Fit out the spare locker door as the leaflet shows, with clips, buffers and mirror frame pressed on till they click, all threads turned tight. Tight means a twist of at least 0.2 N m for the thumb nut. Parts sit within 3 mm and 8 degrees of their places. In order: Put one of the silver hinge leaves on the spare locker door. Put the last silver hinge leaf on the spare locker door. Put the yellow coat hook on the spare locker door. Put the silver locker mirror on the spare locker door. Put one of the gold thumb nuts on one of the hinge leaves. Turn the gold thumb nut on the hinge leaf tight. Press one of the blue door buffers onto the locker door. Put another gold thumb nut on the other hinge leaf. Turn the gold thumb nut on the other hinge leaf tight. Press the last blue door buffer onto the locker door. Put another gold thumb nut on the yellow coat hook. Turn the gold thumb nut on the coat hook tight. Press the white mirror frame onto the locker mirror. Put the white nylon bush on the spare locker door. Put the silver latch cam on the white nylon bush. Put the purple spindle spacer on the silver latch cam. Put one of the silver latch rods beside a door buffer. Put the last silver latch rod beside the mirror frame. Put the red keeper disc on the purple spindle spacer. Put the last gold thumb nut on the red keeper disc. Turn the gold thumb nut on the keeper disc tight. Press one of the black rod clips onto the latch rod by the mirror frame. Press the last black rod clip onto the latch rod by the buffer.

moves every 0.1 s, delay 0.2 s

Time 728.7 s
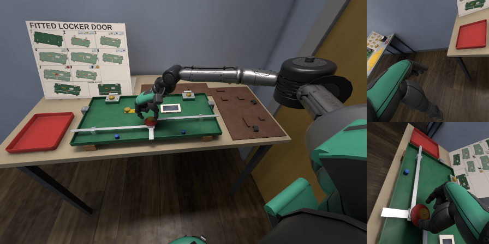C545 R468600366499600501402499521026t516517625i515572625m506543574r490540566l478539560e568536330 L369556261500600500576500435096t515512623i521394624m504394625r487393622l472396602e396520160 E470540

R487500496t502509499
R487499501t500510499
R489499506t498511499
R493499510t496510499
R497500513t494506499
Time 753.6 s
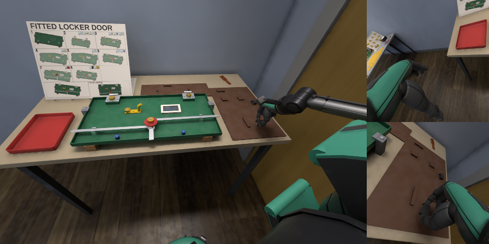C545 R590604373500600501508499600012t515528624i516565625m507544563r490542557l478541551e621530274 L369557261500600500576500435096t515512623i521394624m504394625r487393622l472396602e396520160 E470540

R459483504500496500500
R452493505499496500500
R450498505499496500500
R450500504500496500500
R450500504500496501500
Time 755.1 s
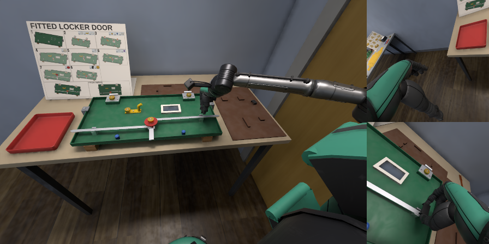C545 R525597378500600500488500599012t515528624i516565625m507545562r490542556l478542551e602534310 L369557261500600500576500435096t515512623i521394624m504394625r487393622l472396602e396520160 E470540

R501500500
hold
hold
hold
R500502500501502500500
R500504499501503499500
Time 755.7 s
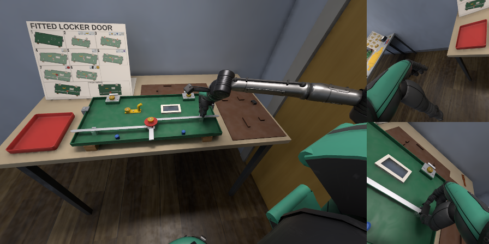C545 R525600378499600500487500599012t515528624i516565625m507545562r490542556l478542551e601534311 L369557261500600500576500435096t515512623i521394624m504394625r487393622l472396602e396520160 E470540

R500504499
R500504500t503523493
R500504500
R500503500
hold
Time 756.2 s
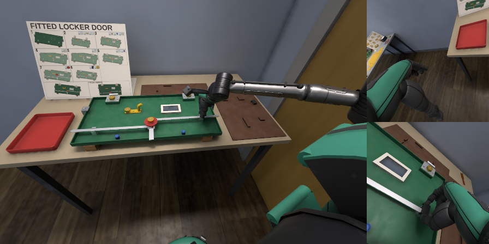C545 R525602378500600501490499599012t515528624i516565625m507545562r490542556l478542551e601535311 L369557261500600500576500435096t515512623i521394624m504394625r487393622l472396602e396520160 E470540

hold
hold
R500501499
R500502499
R500502500
R500503500
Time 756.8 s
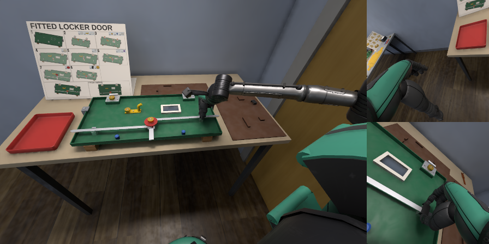C545 R525603378500600501490499599012t515528624i516565625m507545562r490542556l478542551e601535311 L369557261500600500576500435096t515512623i521394624m504394625r487393622l472396602e396520160 E470540

R500503500
R500503500
R500502500
R500502500
R500503500
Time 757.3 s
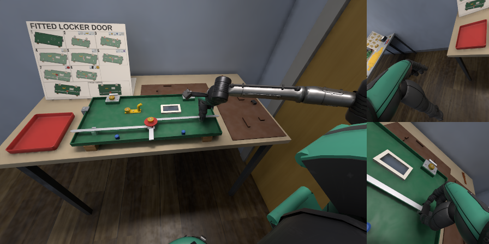C545 R525604378500600501489499599012t515528624i516565625m507545562r490542556l478542551e600535312 L369557261500600500576500435096t515512623i521394624m504394625r487393622l472396602e396520160 E470540

R500505500
R500506500
R500507499
R500508499
R500509500499500500500
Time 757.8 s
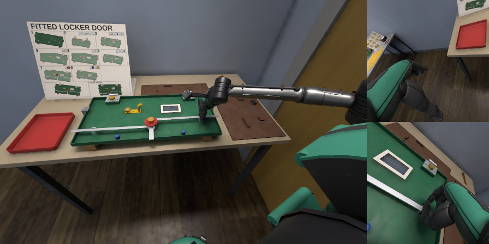C544 R525605379500600502489498599012t515528624i516565625m507545562r490542556l478542551e600536312 L369557261500600500576500435096t515512623i521394624m504394625r487393622l472396602e396520160 E470540

R500510500e499497502
R501511499e498498502
R500511499t505523492
hold
Rt503523493
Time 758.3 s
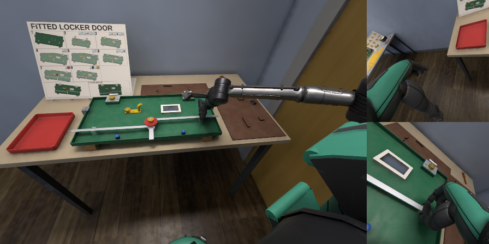C544 R525605379499600502490498599012t514528624i515565625m507545562r490542556l478542551e600535313 L369557261500600501576500435096t515512623i521394624m504394625r487393622l472396602e396520161 E470540

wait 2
R500510499t502512497i502488497
R500509499t501500500i500500501
Rt500499500i500501500
R500505500t500498500i500501499
R500496500t500498500i500501499
R500489499t500497500i500502500
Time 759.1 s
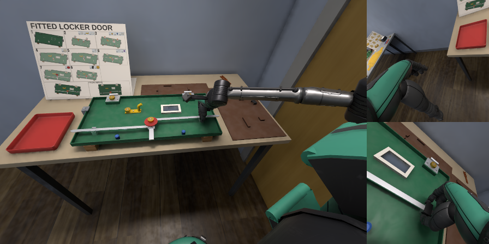C545 R525607378500600501490499599015t514526624i515567626m507545562r490542556l478542551e600535312 L369557261500600500576500435096t515512623i521394624m504394625r487393622l472396602e396520160 E470540

R500483499t501496500i500504500m500499504r500500503l500499503
R500479500m500498507r500499503
R501476501m500498507r500498507l501498506
R500476501m500500506r500499504l501499503
R500484500m500501505
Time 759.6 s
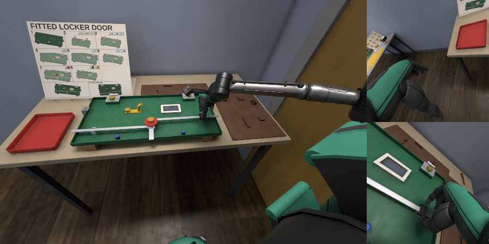C545 R525600378500600501490499599020t515522624i515571625m507543568r490542559l478541553e601534311 L369557261500600500576500435096t515512623i521394624m504394625r487393622l472396602e396520160 E470540

Rr500500502l500500502
hold
Rr500500502
Rr500500502l500500502
hold
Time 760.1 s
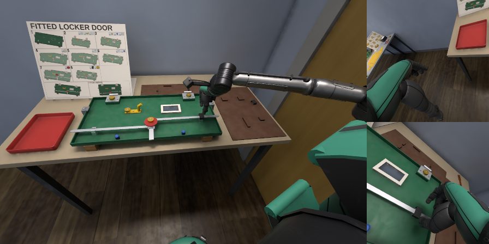C545 R525594378500600501489499599021t515521624i515572625m507544574r490541564l478540558e602533310 L369557261500600500576500435096t515512623i521394624m504394625r487393622l472396602e396520160 E470540

hold
Rl501499500e499504500
hold
Re501508498
hold
Re501509498
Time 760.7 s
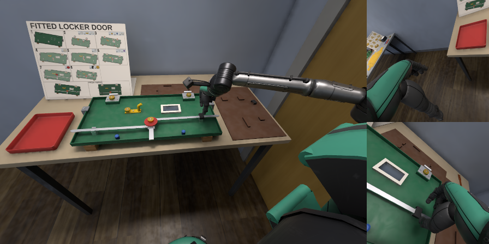C545 R525594378500600501490499599021t515521624i515572625m507544574r490541566l479539559e602534310 L369556261500600500576500435096t515512623i521394624m504394625r487393622l472396602e396520160 E470540

hold
R500501499e499511499
Re500512498
Re501512497
R500499501e500510498
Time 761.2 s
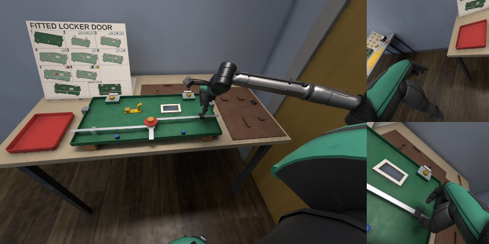C545 R525594378500600501489499599021t515521624i515572625m507544574r490541566l479539559e602538310 L369556261500600500576500435096t515512623i521394624m504394625r487393622l472396602e396520160 E470540

R499500500e499513498
Re499516497
Re497519497
Re496522496
Re495525495
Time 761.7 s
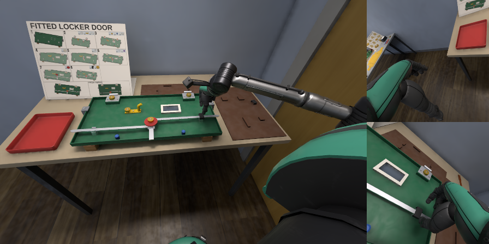C545 R525594378500600501490499599021t515521624i515572625m507544574r490541566l479539559e602545308 L369557261500600500576500435096t515512623i521394624m504394625r487393622l472396602e396520160 E470540

R499499500e492529494
Re489534493
R500500500e487535492
Re490524494
hold
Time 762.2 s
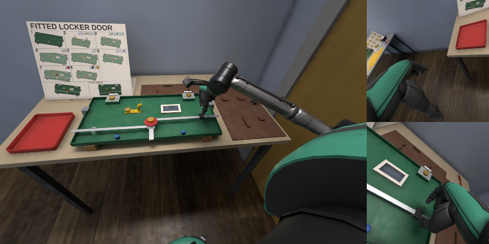C545 R525594378499600501490499599021t515521624i515572625m507544574r490541566l479539559e598560305 L369557261500600500576500435096t515512623i521394624m504394625r487393622l472396602e396520160 E470540

hold
hold
hold
R500492500
R500486500
R500489500
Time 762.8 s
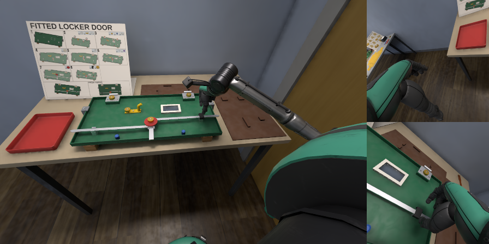C545 R525594378500600501490499599021t515521624i515572625m507544574r490541566l479539559e595566304 L369556261500600500576500435096t515512623i521394624m504394625r487393622l472396602e396520160 E470540

hold
hold
hold
B502496500
B509486500
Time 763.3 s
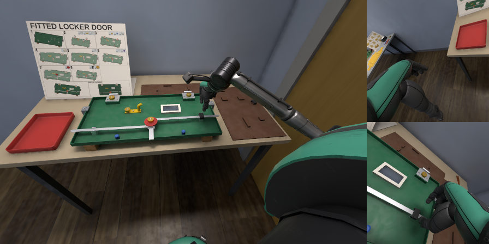C545 R525590378500600501490499599021t515521624i515572625m507544574r490541566l479539559e595565305 L369556261500600500576500435096t515512623i521394624m504394625r487393622l472396602e396520160 E470540

B517474500
B521467501
B519468501
B514477500
hold
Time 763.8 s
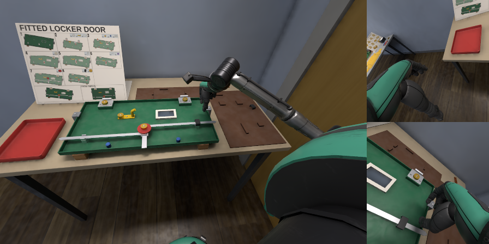C545 R525591378500600501490499599021t515521624i515572625m507544574r490541566l479539559e594565302 L369556261500600500576500435096t515512623i521394624m504394625r487393622l472396602e394520157 E470540

hold
hold
hold
hold
hold
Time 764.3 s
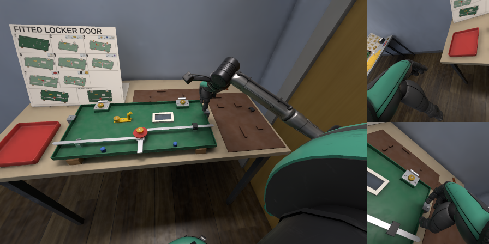C544 R525590379500600501490499599021t515521624i515572625m507544574r490541566l479539559e596565307 L369557261500600501576500435096t515512623i521394624m504394625r487393622l472396602e397520162 E470540

hold
hold
R499498498
hold
R504501503t500498500i499502500
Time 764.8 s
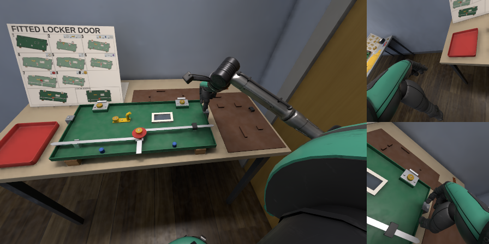C545 R525590378500600501490499599021t515521624i515572625m507544574r490541566l479539559e595565305 L369557261500600500576500435096t515512623i521394624m504394625r487393622l472396602e396520160 E470540

R515501507500499500500
R526500511500498500500i500502500
R537499515500498500500
R544499518500498500500
R547499520500497500500
